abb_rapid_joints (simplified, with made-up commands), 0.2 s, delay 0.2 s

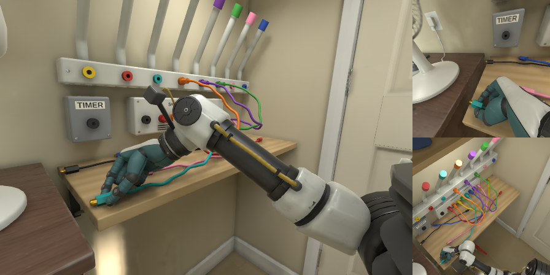R joints 16 -4 111 16 -71 37, 557 -124 794, 21 65 -73, 94 -34 -3, 5, tips 15 32 124, 15 61 126, 7 45 63, -10 42 56, -22 41 51. Torso joints 255. Base. Camera 258 113 979, 40 -90 -20, -91 -41 3
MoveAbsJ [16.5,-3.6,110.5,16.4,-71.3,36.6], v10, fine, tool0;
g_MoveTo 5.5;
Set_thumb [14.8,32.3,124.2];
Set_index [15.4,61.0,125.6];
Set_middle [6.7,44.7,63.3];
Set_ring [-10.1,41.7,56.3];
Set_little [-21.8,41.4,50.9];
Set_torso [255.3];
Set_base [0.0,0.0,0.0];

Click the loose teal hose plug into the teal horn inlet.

MoveAbsJ [16.2,-3.9,110.7,16.2,-71.7,36.5], v20, fine, tool0;
g_MoveTo 0.0;
Set_thumb [16.5,45.9,119.6];
Set_index [17.8,48.4,121.5];
Set_middle [6.6,45.2,63.1];
Set_ring [-10.6,42.2,55.9];
Set_little [-21.2,40.9,51.1];
Set_base [-0.1,0.0,0.0];
